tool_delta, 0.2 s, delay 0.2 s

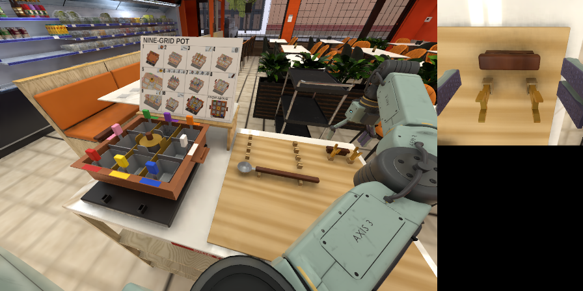R 505 363 455, 0 100 0, 97 0 -25, 105. Base. Camera 1343, 0 65 76, 100 0 0

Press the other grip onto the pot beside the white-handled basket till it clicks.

R500499509500500500500
